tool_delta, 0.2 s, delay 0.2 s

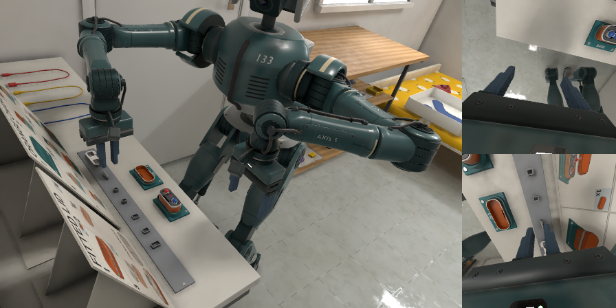R -206 582 706, 2 100 -1, -77 1 -64, 19. L 132 538 582, 0 100 0, -63 0 77, 88. Base. Camera 1429, 10 58 81, 98 -17 0

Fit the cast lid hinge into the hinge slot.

R490506522500500500500 L500500500
